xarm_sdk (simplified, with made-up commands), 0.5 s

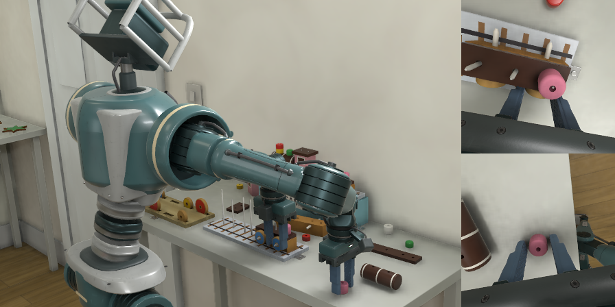R 339 -363 19, 0 0 -100, -100 -10 0, 36. L 355 -111 39, 2 -1 -100, 10 -100 1, 38. Base. Camera -650 -1330 762, 56 78 -29, 80 -60 -6
right.set_servo_cartesian([339.3, -362.7, 18.8, -179.8, 0.0, -84.4])
right.set_gripper_position(276)
left.set_servo_cartesian([354.8, -111.0, 39.0, 179.6, -1.2, 5.6])
left.set_gripper_position(297)
base.move(0.0, 0.0, 0.0)

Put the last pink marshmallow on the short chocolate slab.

right.set_servo_cartesian([339.2, -362.8, 18.7, -180.1, 0.0, -84.4])
right.set_gripper_position(166)
left.set_servo_cartesian([354.6, -111.1, 39.1, 179.6, -1.3, 5.6])
left.set_gripper_position(279)
base.move(-0.1, 0.0, 0.0)
